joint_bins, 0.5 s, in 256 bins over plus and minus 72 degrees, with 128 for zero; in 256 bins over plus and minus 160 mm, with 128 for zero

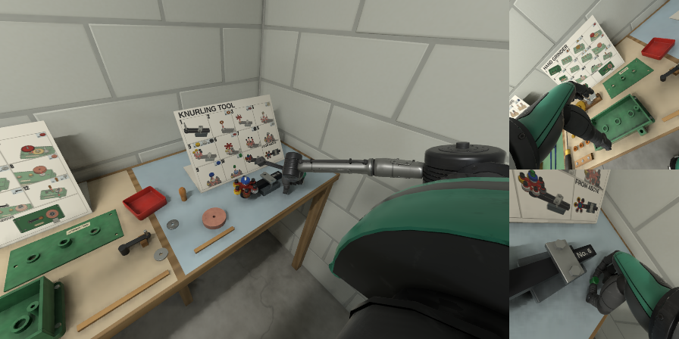R joints 43 81 -63 102 36 -67 96, 448 -509 854, 1 -3 -100, 52 -85 3, 4, tips 17 33 107, 18 58 108, 6 45 63, -11 43 56, -22 42 51. L joints 39 61 -14 130 58 -98 41, 439 264 1102, 0 0 -100, -100 0 0, 96, tips 15 12 123, 21 -106 124, 4 -106 125, -13 -107 122, -28 -104 102. Torso joints 299. Base. Head -38 34. Camera 102 -54 1368, 61 -50 -61, -61 -79 4

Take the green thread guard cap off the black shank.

128 128 128 127 128 129 128 20 128 123 129 127 135 130 128 128 128 128 128 128 128 128 128 128 128 128 128 128 128 128 255 128 128 128 128 128 128 128 128 128 128 128 128 128 128 128 128 128 128 128 128 128
